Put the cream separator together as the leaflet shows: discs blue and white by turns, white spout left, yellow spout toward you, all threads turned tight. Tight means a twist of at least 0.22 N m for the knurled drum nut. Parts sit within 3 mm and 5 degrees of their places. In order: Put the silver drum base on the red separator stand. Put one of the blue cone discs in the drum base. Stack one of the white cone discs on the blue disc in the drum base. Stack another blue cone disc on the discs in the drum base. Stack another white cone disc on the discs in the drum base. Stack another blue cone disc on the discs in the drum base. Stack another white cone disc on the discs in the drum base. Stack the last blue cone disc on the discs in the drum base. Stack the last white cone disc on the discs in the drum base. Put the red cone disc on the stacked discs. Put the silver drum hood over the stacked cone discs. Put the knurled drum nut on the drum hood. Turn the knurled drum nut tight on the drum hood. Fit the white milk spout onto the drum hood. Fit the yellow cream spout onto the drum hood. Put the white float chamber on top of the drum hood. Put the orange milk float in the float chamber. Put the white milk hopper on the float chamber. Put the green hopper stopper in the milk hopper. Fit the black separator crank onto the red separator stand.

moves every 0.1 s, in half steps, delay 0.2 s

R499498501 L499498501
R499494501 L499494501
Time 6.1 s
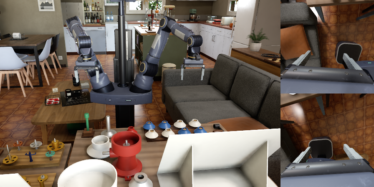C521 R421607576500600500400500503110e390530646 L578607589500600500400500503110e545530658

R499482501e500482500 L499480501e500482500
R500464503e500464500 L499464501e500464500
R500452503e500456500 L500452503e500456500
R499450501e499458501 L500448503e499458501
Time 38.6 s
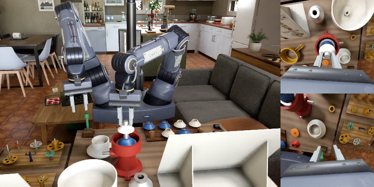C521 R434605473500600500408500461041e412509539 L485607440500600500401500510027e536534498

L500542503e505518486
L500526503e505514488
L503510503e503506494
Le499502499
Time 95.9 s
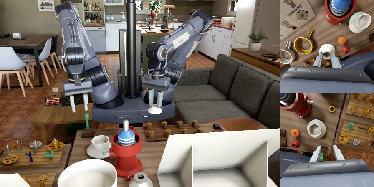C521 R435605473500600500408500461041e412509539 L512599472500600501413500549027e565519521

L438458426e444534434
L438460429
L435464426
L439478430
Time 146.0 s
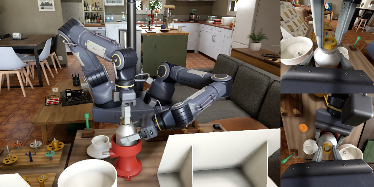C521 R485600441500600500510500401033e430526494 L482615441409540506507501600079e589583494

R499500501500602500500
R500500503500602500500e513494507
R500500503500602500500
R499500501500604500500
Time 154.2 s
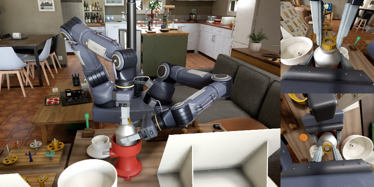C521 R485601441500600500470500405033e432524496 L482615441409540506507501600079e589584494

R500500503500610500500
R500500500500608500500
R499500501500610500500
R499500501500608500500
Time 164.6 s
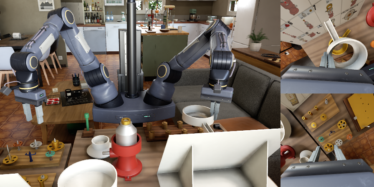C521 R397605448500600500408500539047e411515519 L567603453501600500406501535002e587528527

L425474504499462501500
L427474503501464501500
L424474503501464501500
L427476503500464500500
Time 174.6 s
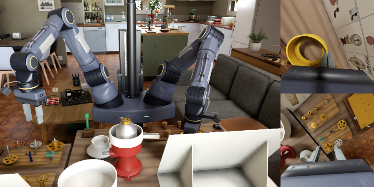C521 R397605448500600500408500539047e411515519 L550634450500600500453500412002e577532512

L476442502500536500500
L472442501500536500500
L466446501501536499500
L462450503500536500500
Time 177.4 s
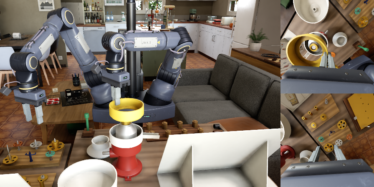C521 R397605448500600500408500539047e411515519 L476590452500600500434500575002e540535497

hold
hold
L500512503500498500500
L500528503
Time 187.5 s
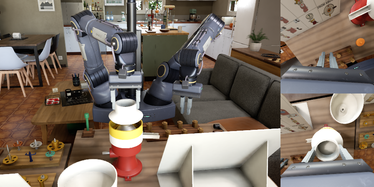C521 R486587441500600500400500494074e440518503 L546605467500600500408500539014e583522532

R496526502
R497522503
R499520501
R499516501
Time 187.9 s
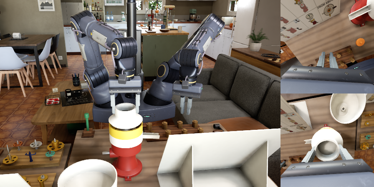C521 R485592441500600500400500494074e439518503 L546605467500600500408500539014e583522532

R499508501
hold
hold
R499500501500500500520
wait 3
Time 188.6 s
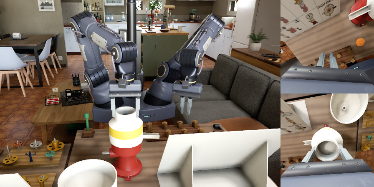C521 R485595441500600500400500494074e440519502 L546605467500600500408500539014e583522532

hold
hold
hold
hold
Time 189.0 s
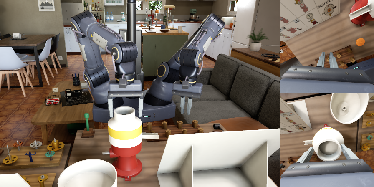C521 R485595441500600500400500494094e440519502 L546605467500600500408500539014e583522532

hold
R500478503
R499456504500500500460
R501434514499498499460
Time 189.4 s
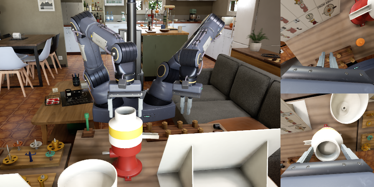C521 R485594441500600500400500494094e439519502 L546605467500600500408500539014e583522532

R503426532496496499460
R505456562494498500460
R509498587494498500460
R510524599496498499470
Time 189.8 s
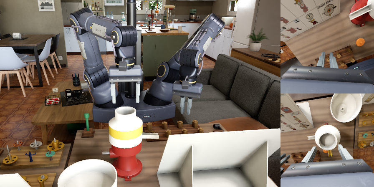C521 R486581448500600498400500493060e437514510 L546605467500600500408500539014e583522532

R508534597496498499500
R509542593496498499500
R509550587497498500500
R507564580497496500500
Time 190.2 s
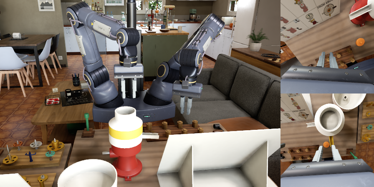C521 R488587466501600494400500491030e432510520 L546605467500600500408500539014e583522532

R506576568496496499500
R505588551496498499500
R503594535494498500500
R501598520496498499500
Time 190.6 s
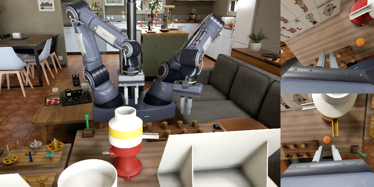C521 R490605483501600490401500489030e431508524 L546605467500600500408500539014e583522532

R500604511496498499500
R500602503496498499500
R500594500494498497500
R499580501496498499500
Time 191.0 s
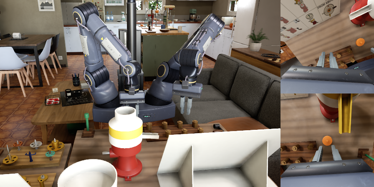C521 R490628486501599487401500487030e442511516 L546605467500600500408500539014e583522532

R499556501497498500500
R499532501
R499512501
R497502500499500499500
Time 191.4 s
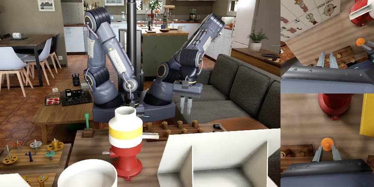C521 R490641486502599485401500486030e454515510 L546605467500600500408500539014e583522532

hold
hold
hold
R499512501
R499526501
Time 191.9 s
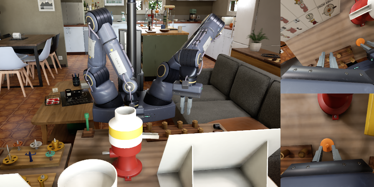C521 R490642486502599485401500486030e454515510 L546605467500600500408500539014e583522532

R500532500
R500528500e525516485
R499516501
hold
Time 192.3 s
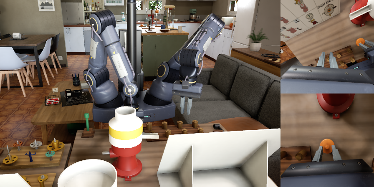C521 R490647486502599485401500486030e460518508 L546605467500600500408500539014e583522532

hold
R499498501500500500470
hold
R499500501
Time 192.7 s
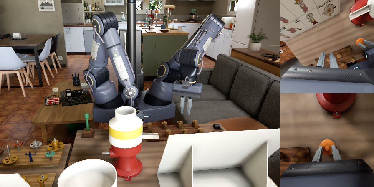C521 R490649486502599485401500486030e461519507 L546605467500600500408500539014e583523532

hold
hold
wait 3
R499480501
R499458501
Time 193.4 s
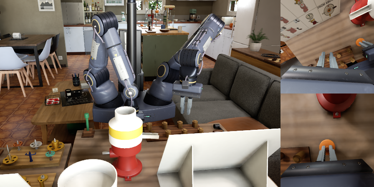C521 R490649486502599485401500486012e461519507 L546605467500600500408500539014e583523532

R499430501
R499410501
R499400501
R499396501
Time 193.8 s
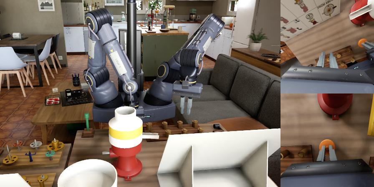C521 R490637485502599484401500486012e447513513 L546605467500600500408500539014e583523532

R501396501
R500396500
R500392497
R498396490
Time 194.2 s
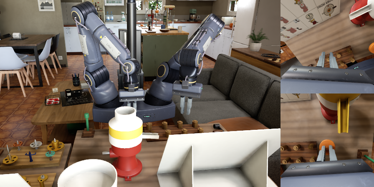C521 R490615486503599484401500486012e432508524 L546605467500600500408500539014e583523532

R498402473
R495410452
R493426431
R490444417
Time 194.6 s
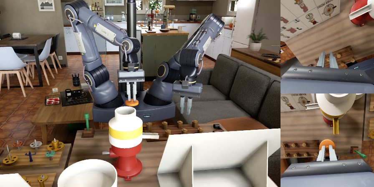C521 R490595483503599485401500486012e426507530 L546605467500600500408500539014e583523532

R488460404
R488474399
R489482400
R489486403
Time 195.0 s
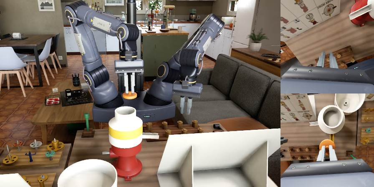C521 R488582465502599485401500486012e429509525 L546605467500600500408500539014e583523532

R491502421
R494518445
R496518472
R498510493
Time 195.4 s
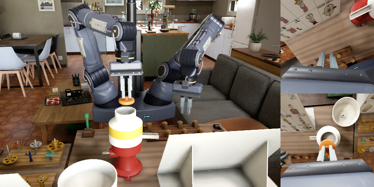C521 R486581443502599485401500486012e436513511 L546605467500600500408500539014e583522532

R497504503
hold
hold
hold
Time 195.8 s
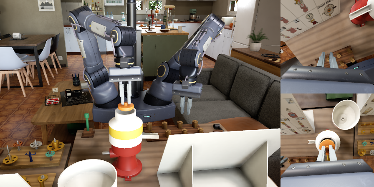C521 R486583441502599485401500486012e436514511 L546605467500600500408500539014e583522532

R499510501
R497520500
R497530500
R499534501
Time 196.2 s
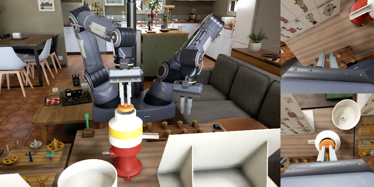C521 R485585440502599485401500486012e436514510 L546605467500600500408500539014e583522532

R499532504
R500522503
R500512503
hold
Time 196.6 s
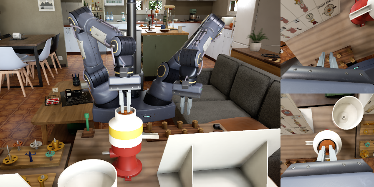C521 R485592440502599485401500486012e436515509 L546605467500600500408500539014e583522532

hold
R499500501500500500512
hold
hold
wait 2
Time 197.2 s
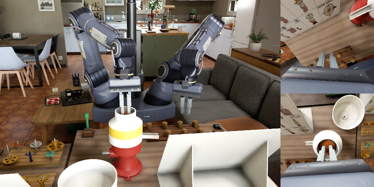C521 R485592440502599485401500486013e436515509 L546605467500600500408500539014e583522532

hold
R499478501
R494460500501504499506
R478444491503514497500
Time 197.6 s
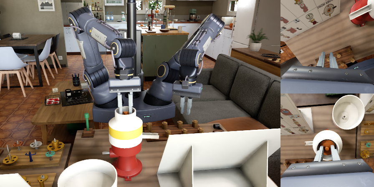C521 R485591440502599485401500486024e436515509 L546605467500600500408500539014e583523532

R458444478504524498500
R438474461506526497500
R422510452506524497500
R416526450504522498500
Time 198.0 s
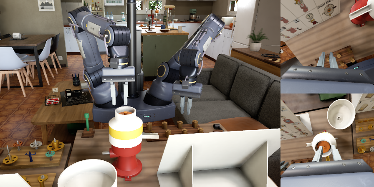C521 R477582435502599488400502501030e434515509 L546605467500600500408500539014e583522532

R416530450504520498500
R416532450504520498500
R422536452503522497500
R425546455503524497500
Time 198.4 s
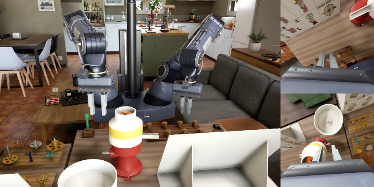C521 R459588423502600491402503517030e431520502 L546605467500600500408500539014e583522532

R429556459506524497500
R439570463504524496500
R451580471503524497500
R465586482503524497500
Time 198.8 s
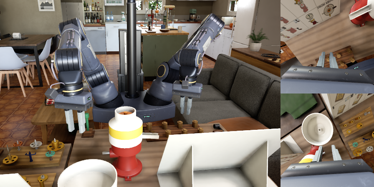C521 R444601414503600495406505535030e428527493 L546605467500600500408500539014e583522532

R478588488503522497500
R488574495503518497500
R496554499501512499500
R497528500499506499500
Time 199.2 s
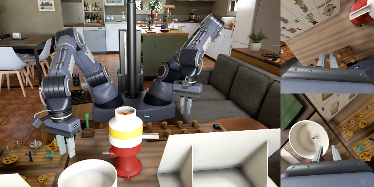C521 R438619410505600497414506550030e427535486 L546605467500600500408500539014e583522532

R499510501499502499500
hold
hold
hold
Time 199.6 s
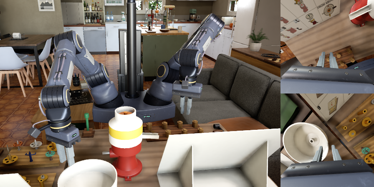C521 R438624410506600496415507552030e427536485 L546605467500600500408500539014e583522532

hold
hold
R503498503
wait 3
R499510501
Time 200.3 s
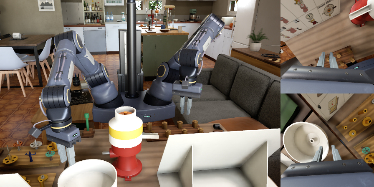C521 R438623410506600496415507552030e427536485 L546605467500600500408500539014e583522532

R499526501
R499538501
R499540501
R499536501e494520486
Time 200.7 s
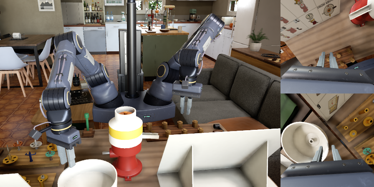C521 R438627410506600496415507552030e427538484 L546605467500600500408500539014e583522532

R499526501
R500514503
hold
hold
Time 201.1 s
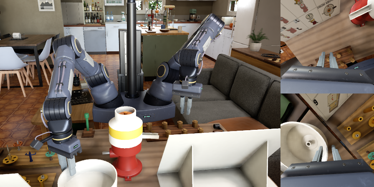C521 R438635410506600496415507552030e426541482 L546605467500600500408500539014e583522532

R499498501500500500470
hold
hold
R500498503
hold
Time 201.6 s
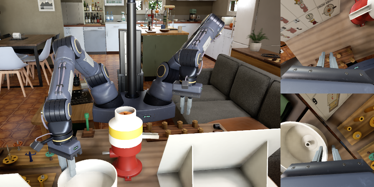C521 R438635410506600497415507552025e426541482 L546605467500600500408500539014e583522532

hold
hold
hold
R501480501
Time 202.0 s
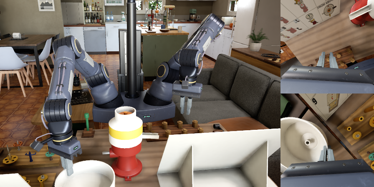C521 R438635410505600496415506552003e426541482 L546605467500600500408500539014e583522532

R501456501
R500426500499494499500
R500406503499490499500
R500396500499488499500
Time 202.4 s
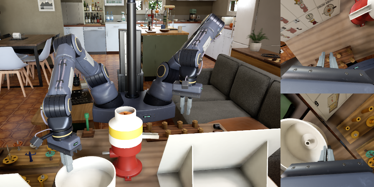C521 R438629410505600497415506552003e426539483 L546605467500600500408500539014e583522532

R501394501499486499500
R501394501499486499500
R501394501499486499500
R501394501499486499500
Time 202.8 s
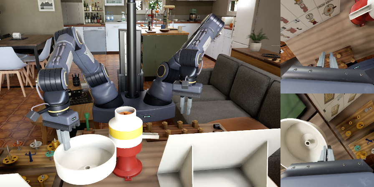C521 R438604410505600498409506542003e426532489 L546605467500600500408500539014e583522532

R505394507499484499500
R511398518499484499500
R522406532500484500500
R537418548500482500500
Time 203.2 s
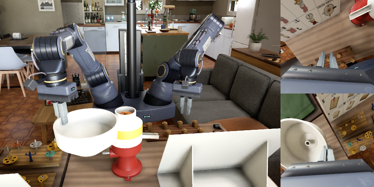C521 R439584411506600498405506532003e428530490 L546605467500600500408500539014e583522532

R549434562499482499500
R557454574499484499500
R560470580500484497500
R561478581500484497500
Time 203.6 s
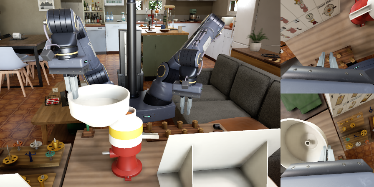C521 R449567424505600498402505518003e429520501 L546605467500600500408500539014e583522532

R560484580500486497500
R549500565501488499500
R534516545501488499500
R516518523
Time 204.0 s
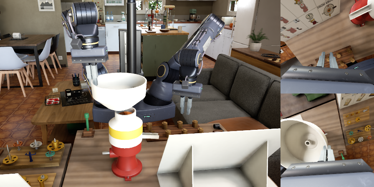C521 R461565441505600499400505507003e428513513 L546605467500600500408500539014e583522532

R505510510
hold
R499498501499498499500
hold
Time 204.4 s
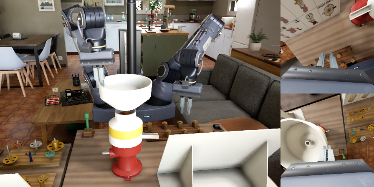C521 R464568444505600500400505504003e427513515 L546605467500600500408500539014e583523532

R499496501500500497500
hold
hold
R501510501497500497500
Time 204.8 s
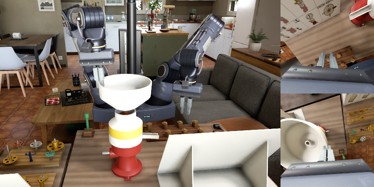C521 R463568443506600500400506503003e427513515 L546605467500600500408500539014e583522532

R501522499
R500524500
R499518501
R500508503
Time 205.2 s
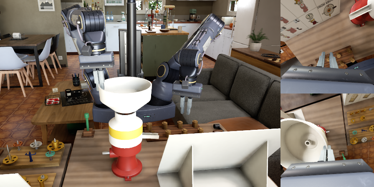C521 R463572443506600499400506503003e427513515 L546605467500600500408500539014e583522532

R500500503
hold
hold
hold
R500500503500500500521
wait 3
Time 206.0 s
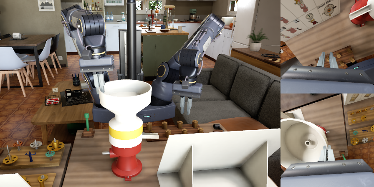C521 R463574443506600499400506503003e426513515 L546605467500600500408500539014e583522532

hold
R499498501
hold
hold
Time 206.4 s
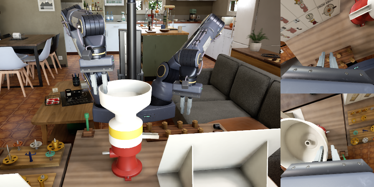C521 R463574443506600499400507503024e426513515 L546605467500600500408500539014e583523532

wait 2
R500478503
R499456504500498500521
R496436507497488500500
R494430516494478500500
R482452538494472500500
